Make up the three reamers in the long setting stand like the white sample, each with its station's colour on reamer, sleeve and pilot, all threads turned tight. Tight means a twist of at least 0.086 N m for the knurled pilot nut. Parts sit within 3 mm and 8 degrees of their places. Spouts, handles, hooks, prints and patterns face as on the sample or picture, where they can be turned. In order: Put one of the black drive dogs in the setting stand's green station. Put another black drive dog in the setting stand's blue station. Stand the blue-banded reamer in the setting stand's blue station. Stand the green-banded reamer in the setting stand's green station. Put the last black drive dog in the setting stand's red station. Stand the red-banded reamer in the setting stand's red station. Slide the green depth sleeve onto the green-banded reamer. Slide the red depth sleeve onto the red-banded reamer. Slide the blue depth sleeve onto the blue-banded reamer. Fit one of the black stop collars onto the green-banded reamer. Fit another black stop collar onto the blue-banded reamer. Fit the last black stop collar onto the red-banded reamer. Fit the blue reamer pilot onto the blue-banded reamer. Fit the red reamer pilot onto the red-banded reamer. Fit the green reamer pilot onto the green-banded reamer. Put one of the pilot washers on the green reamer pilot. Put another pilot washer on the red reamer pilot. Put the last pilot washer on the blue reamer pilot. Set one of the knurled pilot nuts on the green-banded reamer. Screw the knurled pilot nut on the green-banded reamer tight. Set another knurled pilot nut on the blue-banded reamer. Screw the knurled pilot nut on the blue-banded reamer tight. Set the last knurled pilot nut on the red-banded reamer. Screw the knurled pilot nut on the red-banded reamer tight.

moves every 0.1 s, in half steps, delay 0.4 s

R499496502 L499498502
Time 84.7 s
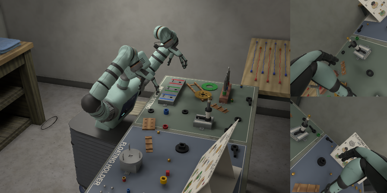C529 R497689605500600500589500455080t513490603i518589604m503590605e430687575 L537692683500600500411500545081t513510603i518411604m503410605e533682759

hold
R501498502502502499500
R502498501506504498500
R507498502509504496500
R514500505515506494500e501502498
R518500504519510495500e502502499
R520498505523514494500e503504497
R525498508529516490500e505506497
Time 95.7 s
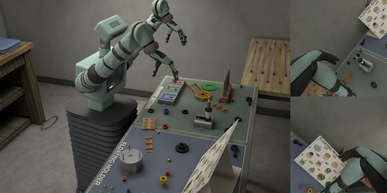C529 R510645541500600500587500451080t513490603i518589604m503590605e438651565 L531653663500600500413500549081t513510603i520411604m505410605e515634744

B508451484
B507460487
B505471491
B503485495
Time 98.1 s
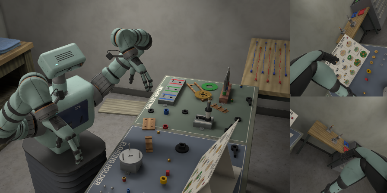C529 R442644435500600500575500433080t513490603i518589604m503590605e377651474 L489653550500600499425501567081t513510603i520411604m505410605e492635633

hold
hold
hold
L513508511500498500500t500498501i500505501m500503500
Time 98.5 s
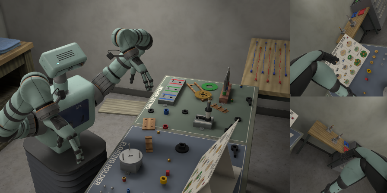C529 R442646433500600500574500433080t513490603i518589604m503590605e377651474 L489653548500600500425500567081t513510603i520411604m505410605e491635632

L527520516502494499500t500492501i500511501m500508500
L546536527502490499500t500488501i500514501m500512500
L564550539501488498500t500488501i500512500m500512500
L574556547501486498500i500504500m500511500
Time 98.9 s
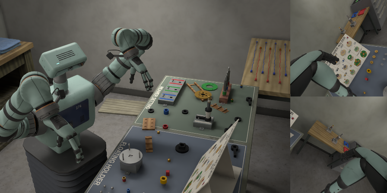C529 R442645434500600500574500433080t513490603i518589604m503590605e377651474 L490653549500600500425500566081t513510603i520412605m505411605e492635633

L575556549501486498500t500494499i500503500m500505500
L574556547503486497500t500497498m500504500
L574558545504484499500t500503500i500503500m500503500
L573558543504484499500t500491500i500508499m500508499
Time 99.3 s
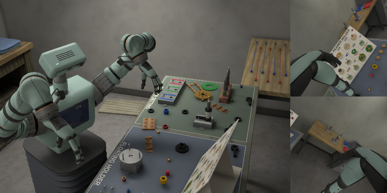C529 R442645433500600500574500433080t513490603i518589604m503590605e377651474 L503664556501600501420500559059t513497606i520427605m505425605e497643641

L573558543503486497500t500498500i500501500m500501500
L574556545503486497500t500487499i500503500m500504499
L574556545501484498500t500502499i500496500m500496500
L574556545501484498500
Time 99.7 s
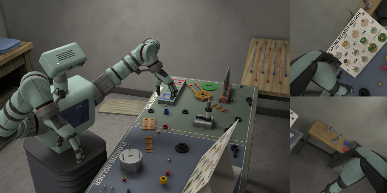C529 R442645434500600500574500433080t513490603i518589604m503590605e377651474 L520677566502600504413500550053t513495605i520430605m505430605e500652649

L574556545503486497500
L573556543504486499500t500503500
L573558543502486499500
L573558543503486497500
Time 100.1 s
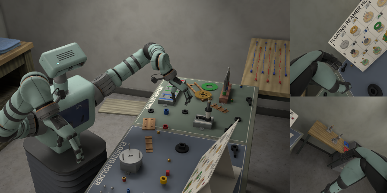C529 R442645434500600500574500433080t513490603i518589604m503590605e377651474 L535689575502600505409500541046t513489605i520430605m505431605e501658655

L573556543503484497500
L573556543501484498500
L573556543501486498500e512514489
L573556543503486497500e514510482
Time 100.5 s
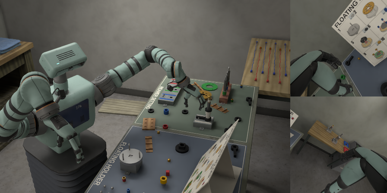C529 R442645434500600500574500433080t513490603i518589604m503590605e377651474 L551702584502600508405499531052t513493604i520428605m505428605e502663658

L573556543503486497500
L575556540503486497500
L575556540501484498500
L575556542501484498500
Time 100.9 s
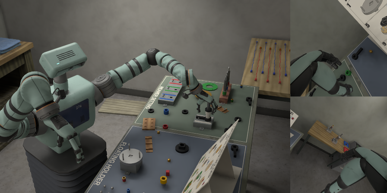C529 R442645434500600500574500433080t513490603i518589604m503590605e377651474 L570717595501599511402499519052t513493604i520428605m505428605e504668657

L575556542502486499500
L573554541504486499500
R496498501 L568552538503486497500
L550538526501488498500
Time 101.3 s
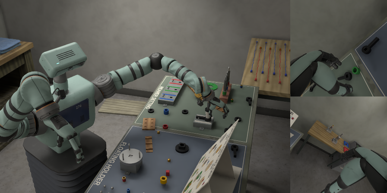C529 R442645434500600500574500433080t513490603i518589604m503590605e377651474 L587731605500599513400499507052t513493604i520428605m505428605e509673651

L533524516
L516510506499498498500
hold
L496494499
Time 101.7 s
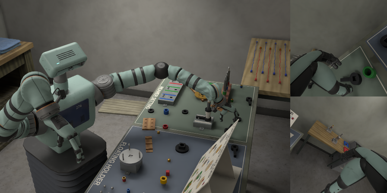C529 R442645434500600500574500433080t513490603i518589604m503590605e377651474 L602742614498599515400499497052t513493604i520428605m505428605e514682640

hold
L496498499t500497500i500503500m500503500
L494508500t500496500i500502500m500501500
L492520502t500489500i500505500m500504500
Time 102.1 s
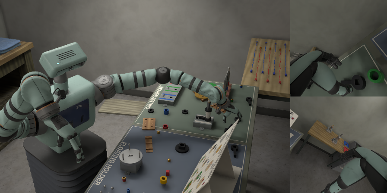C529 R442645434500600500574500433080t513490603i518589604m503590605e377651474 L604744615499599515400499496052t513493604i520428605m505428605e515684638

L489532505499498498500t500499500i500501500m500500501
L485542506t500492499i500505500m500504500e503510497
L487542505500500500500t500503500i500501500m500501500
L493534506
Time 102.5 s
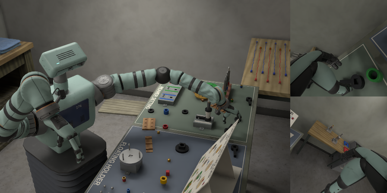C529 R442645434500600500574500433080t513490603i518589604m503590605e377651474 L604746615499599515400499497048t513491604i520430605m505430605e515685638

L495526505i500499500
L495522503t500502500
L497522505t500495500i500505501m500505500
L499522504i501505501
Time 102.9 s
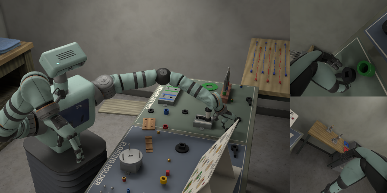C529 R442645434500600500574500433080t513490603i518589604m503590605e377651474 L602756616500599515400500496042t513487604i520433605m505432605e515687639

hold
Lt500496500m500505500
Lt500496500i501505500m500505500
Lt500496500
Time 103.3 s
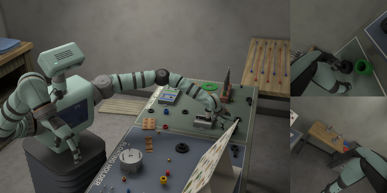C529 R441645433500600500574500433080t513490603i518589604m503590605e377651474 L602756616502599515400503496039t513486604i519432605m505435605e515688638

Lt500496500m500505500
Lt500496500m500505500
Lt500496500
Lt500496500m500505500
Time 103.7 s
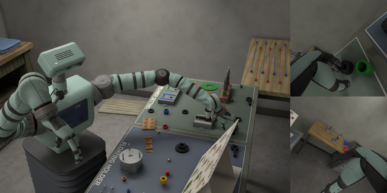C529 R441645433500600500574500433080t513490603i518589604m503590605e377651474 L602756616502599515400503496032t513481605i520433605m505441605e515688638

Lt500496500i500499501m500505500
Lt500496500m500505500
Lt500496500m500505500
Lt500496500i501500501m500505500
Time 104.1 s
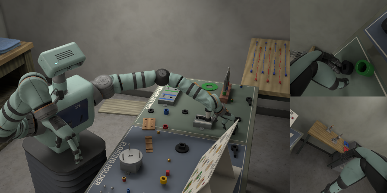C529 R441645433500600500574500433080t513490603i518589604m503590605e377651474 L602756616502599515400503496025t513477605i520433604m505446605e515688638

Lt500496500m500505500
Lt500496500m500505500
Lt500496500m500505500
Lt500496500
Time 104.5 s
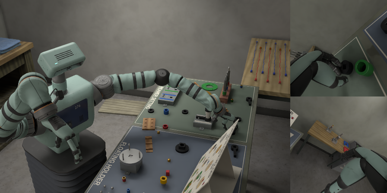C529 R441645433500600500574500433080t513490603i518589604m503590605e377651474 L602756616502599515400503496019t513473605i519432605m505451605e515688638

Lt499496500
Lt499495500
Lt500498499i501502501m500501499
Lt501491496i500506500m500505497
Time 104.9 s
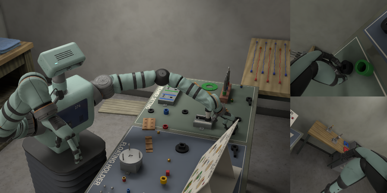C529 R441645433500600500574500433080t513490603i518589604m503590605e377651474 L602756616502599515400503496010t513468605i519433605m505458605e515688639

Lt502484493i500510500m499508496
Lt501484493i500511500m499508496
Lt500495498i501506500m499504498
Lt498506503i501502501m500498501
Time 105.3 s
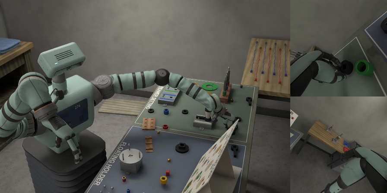C529 R441645433500600500574500433080t513490603i518589604m503590605e377651474 L602756616502599515400503496007t513465604i519433605m505458605e515688639

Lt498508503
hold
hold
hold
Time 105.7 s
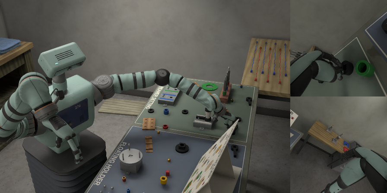C529 R441645433500600500574500433080t513490603i518589604m503590605e377651474 L602756616502599514400503496000t515456601i519434604m505463603e515688639

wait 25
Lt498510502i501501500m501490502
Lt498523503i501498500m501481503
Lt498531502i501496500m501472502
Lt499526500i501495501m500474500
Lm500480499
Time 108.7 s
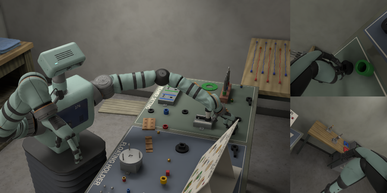C529 R441645433500600500574500433080t513490603i518589604m503590605e377651474 L602756616502599515400503496000t515460602i519433605m505462603e515688639

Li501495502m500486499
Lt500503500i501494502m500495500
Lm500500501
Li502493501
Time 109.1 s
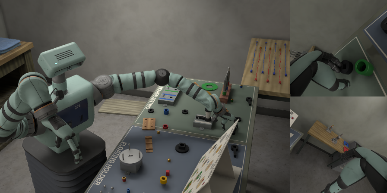C529 R441645433500600500574500433080t513490603i518589604m503590605e377651474 L602756616502599515400503496043t513489605i519432604m505434605e515688639

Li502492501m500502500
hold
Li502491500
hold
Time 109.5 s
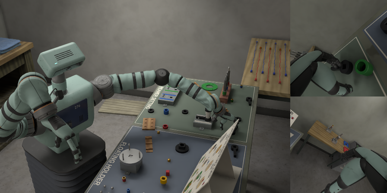C529 R441645433500600500574500433080t513490603i518589604m503590605e377651474 L602756616502599515400503496052t513493604i519431605m506426605e515688639

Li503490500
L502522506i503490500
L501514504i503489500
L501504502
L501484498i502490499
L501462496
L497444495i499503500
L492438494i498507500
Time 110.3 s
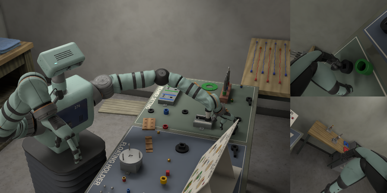C529 R441645433500600500574500433080t513490603i518589604m503590605e378651474 L601756616502599515400502496053t513494604i520428606m505428605e515688639

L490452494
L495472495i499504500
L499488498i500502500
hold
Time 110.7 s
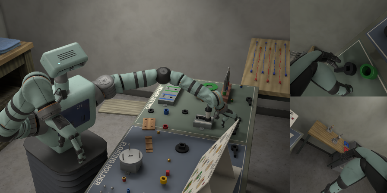C529 R443645434500600500574500433080t513490603i518589604m503590605e377651474 L603748615499599515400500496056t513494604i521422605m505428605e514683640

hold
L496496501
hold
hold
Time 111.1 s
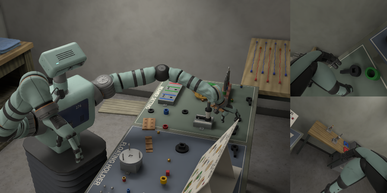C529 R442645434500600500574500433080t513490603i518589604m503590605e377651474 L602743614499599515400500496053t513494604i520428605m505428605e514682640

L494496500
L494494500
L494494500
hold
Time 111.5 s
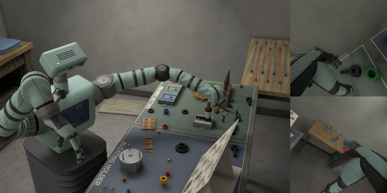C529 R442645434500600500574500433080t513490603i518589604m503590605e377651474 L602743614499599515400500496053t513494604i520428605m505428605e514682640

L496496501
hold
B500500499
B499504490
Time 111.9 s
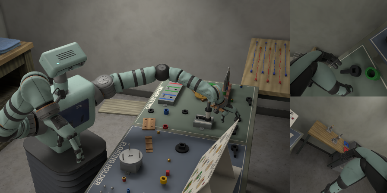C529 R442645434500600500574500433080t513490603i518589604m503590605e377651474 L601743614499599515400500496053t513494604i520428605m505428605e514682641

B498511474
B498517460
B498519457
B498515467
B499507485
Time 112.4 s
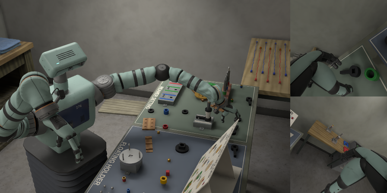C529 R439645433500600500573500432080t513490603i518589604m503590605e374651476 L602742610500599516400500498053t513494604i520428605m505428605e517682638

hold
hold
hold
hold
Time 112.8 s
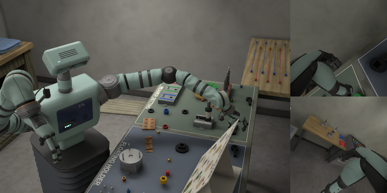C529 R427645435500600500566500424080t513490603i518589604m503590605e367651483 L607743594501599515400500508053t513494604i520428605m505428605e523682631

hold
hold
hold
hold
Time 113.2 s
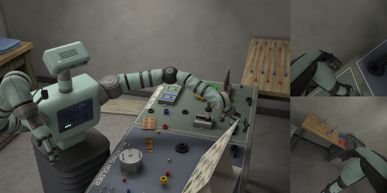C529 R425645434500600500565500424080t513490603i518589604m503590605e366651483 L607742592501599516400500509053t513494604i520428605m505428605e524682630

hold
L494496516
L493496537
L492498564498498501500
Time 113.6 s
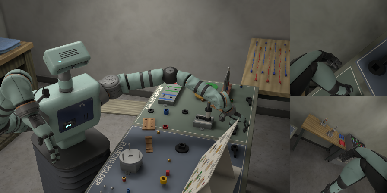C529 R426645435500600500565500424080t513490603i518589604m503590605e367651483 L608743593501599515400500509053t513494604i520428605m505428605e524682631

L491498583
L492498570498498501500
L493498545
L495496522
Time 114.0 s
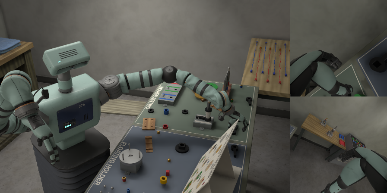C529 R426645434500600500565500424080t513490603i518589604m503590605e367651483 L607743598501599515400500509053t513494604i520428605m505428605e523680637

hold
hold
hold
L496496501
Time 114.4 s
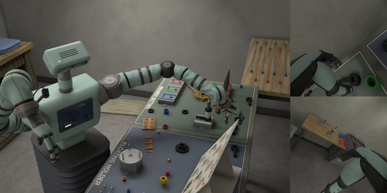C529 R426645435500600500565500424080t513490603i518589604m503590605e367651483 L606743611501599514400500507053t513494604i520428605m505428605e521679645

hold
L498504501t500498500i500501500m500501500
L501516502t500492500i500504500m500503500
L503530503t500497500i500503500m500502500
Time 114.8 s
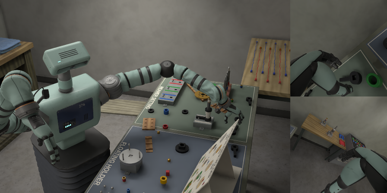C529 R426645435500600500565500424080t513490603i518589604m503590605e367651483 L606743611501599514400500507053t513494604i520428605m505428605e521679645

L505542505499500498500t500494500i500504500m500503500
L504546507t500501500i500501500
L502542506m500501500
L500532506i500499500
